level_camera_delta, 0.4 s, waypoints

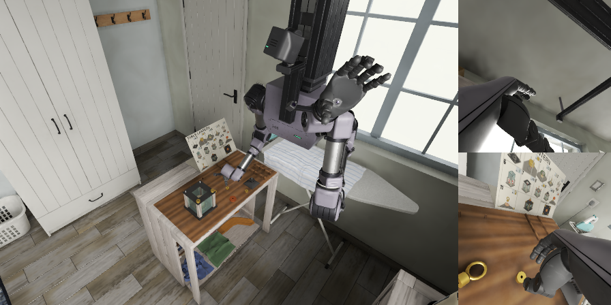R -14 1232 1277, 0 100 0, 6 0 100, 36, tips 14 21 124, 23 72 125, 5 72 125, -11 40 66, -27 37 59. L 214 196 442, -27 -25 -93, -38 92 -14, 96, tips 15 12 123, 26 -105 124, 5 -106 125, -16 -106 122, -40 -102 103. Base. Camera 1322, 0 61 79, 100 0 0

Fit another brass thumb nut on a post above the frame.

R505563503500500500501t500499500i500500500m500501500r500500500l500500500 L500500500 B500500500
